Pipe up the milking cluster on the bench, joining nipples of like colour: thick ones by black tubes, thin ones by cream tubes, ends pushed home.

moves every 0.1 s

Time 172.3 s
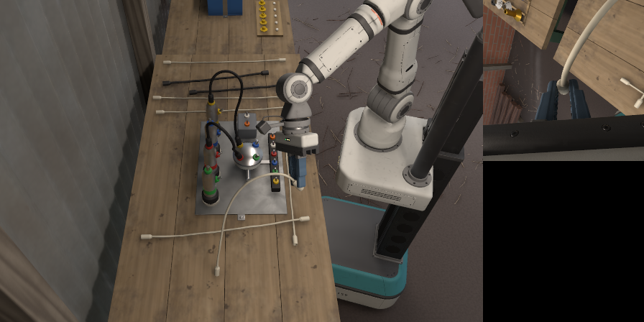C551 R537716409508578438447556564014e603641498

R513530540497487515500
R510531542497487515500
R505532543498487515500
R500533544498488515500
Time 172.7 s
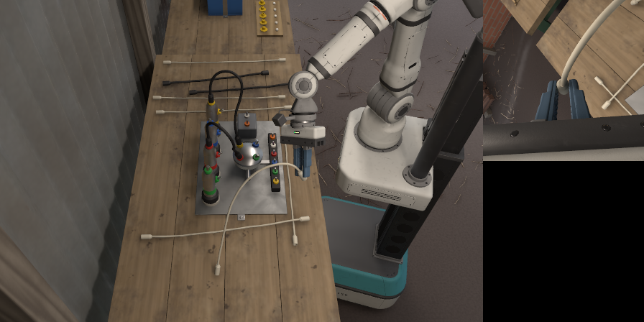C551 R542729426503576435425545549014e610640504

R496533545498488514500
R493533545499488514500
R491533544499488514500
R490533544499488513500
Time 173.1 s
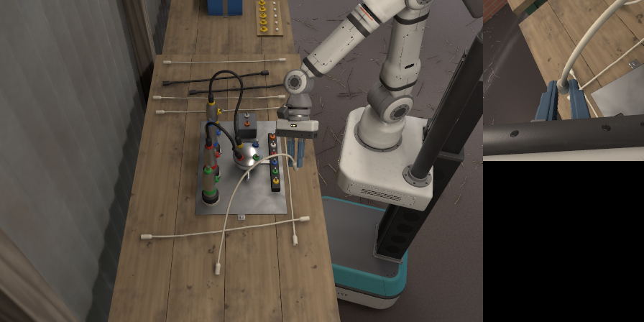C551 R539744445498574433410529534014e607640506

R490533544500488513500
R490533544500489512500
R491533544500490511500
R490533544500490510500
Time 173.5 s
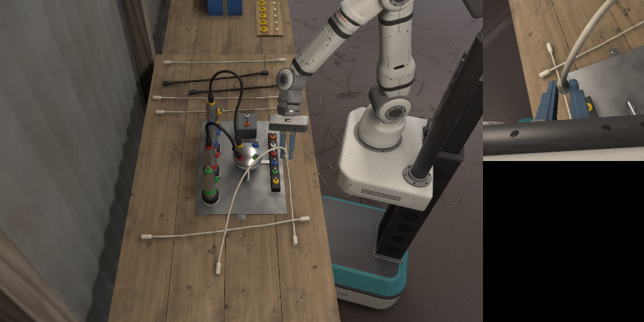C551 R534758464496572431403512519014e594642508

R490533544500491509500
R490533543501492508500
R491532539501494506500
R493530532
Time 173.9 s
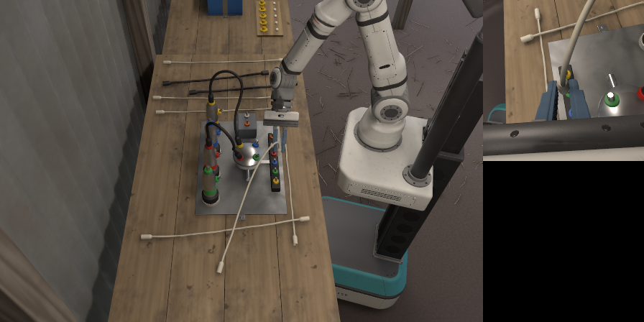C551 R530772483495572431400501508014e577648516

R496527519
R499524508
R500515502
hold
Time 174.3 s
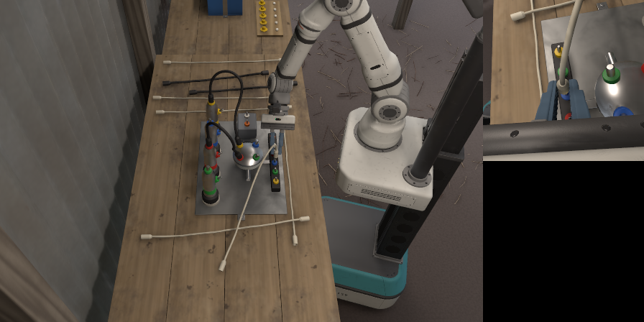C551 R529782488495572431400500508014e568654521

hold
hold
hold
hold
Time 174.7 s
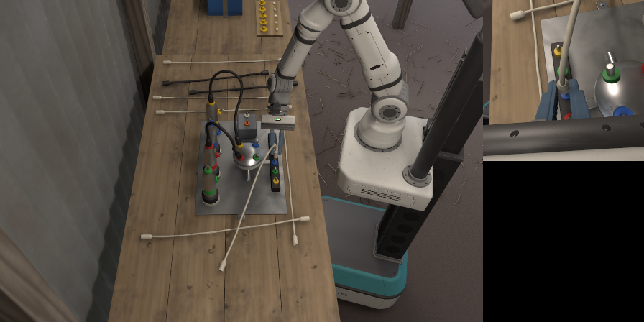C551 R529782488495572431400500508014e568654521

hold
R499503500499500501500
R498506500
R498509500
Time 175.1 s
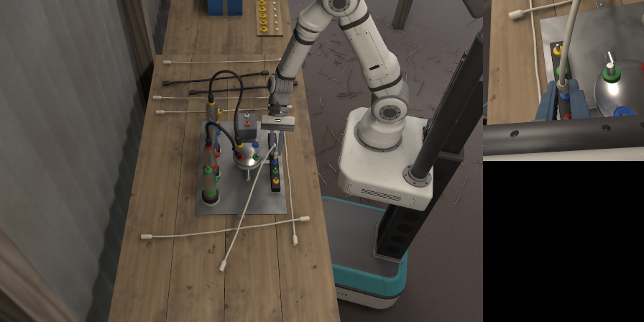C551 R529783488495572431400500508014e566655521

R499510500
R500511500
R500512500
R500513500
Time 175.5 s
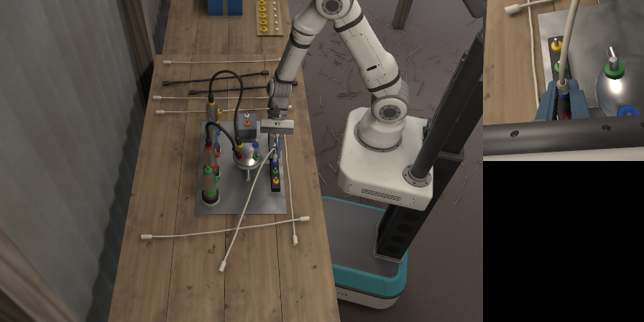C551 R528787488494571430400500507014e562658522

R500514500
R500516500
R500516500
R500514500503500500500
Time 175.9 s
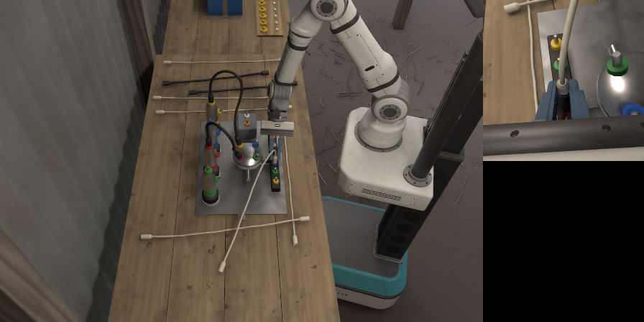C551 R528789488494569428400499508014e559660524

R500513500
R500508500
R500503500
R500500500
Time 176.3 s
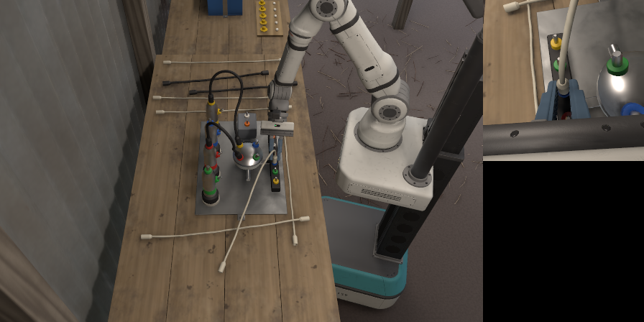C551 R528789488494570429400499507014e560660523

R500497500
hold
R500496500
hold
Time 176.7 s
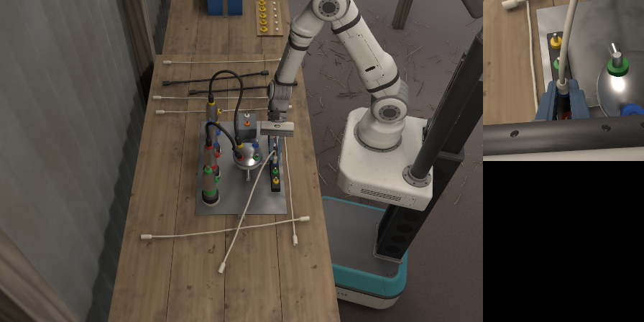C551 R528789488494572431400499507014e561659522

hold
R500497500499500500510
hold
hold
